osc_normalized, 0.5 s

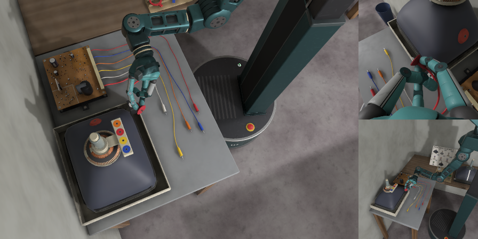R 480 279 143, 20 71 -67, 73 -57 -38, 20, tips 0 30 106, 11 6 156, -11 6 156. Base. Camera 434 658 1066, -8 -32 -94, -99 9 5

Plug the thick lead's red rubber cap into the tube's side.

[0.274, -0.118, 0.217, -0.065, -0.564, 0.043, 0.93, 0.000, 0.000, 0.000, 0.000, 0.000, 0.000, 0.000, 0.000, 0.000, 0.000, 0.000, 0.000]
